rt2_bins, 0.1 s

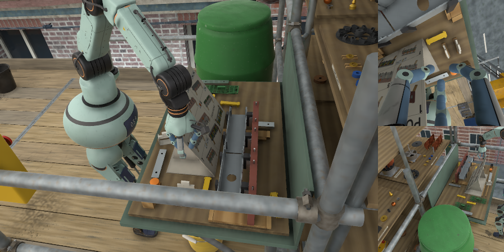R 418 -320 227, -1 1 -100, -81 -58 0, 33, tips 0 -23 147, 24 14 147, -20 12 147. Base. Camera 622 -947 879, -21 73 -65, 98 18 -11

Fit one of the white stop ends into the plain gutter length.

0 126 125 113 129 128 123 200 128 126 128 127 127 129 125 130 129 128 128 128
